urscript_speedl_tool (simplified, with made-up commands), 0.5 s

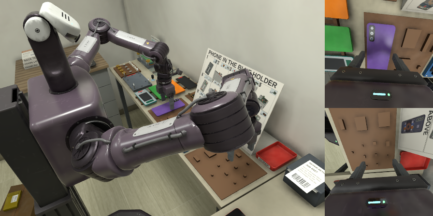R 204 635 574, 0 100 0, 89 0 46, 79. L -51 682 987, 0 100 0, 46 0 -89, 83. Base. Camera 723, -7 58 81, 99 11 0

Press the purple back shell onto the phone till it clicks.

right: speedl(in_tool([0.000, 0.000, 0.000, 0.00, 0.00, 0.00]), a=5)
right: rq_move(71)
left: speedl(in_tool([0.002, -0.004, 0.030, 0.00, 0.00, 0.00]), a=5)
left: rq_move(63)
set_base([0.000, 0.000, 0.000])
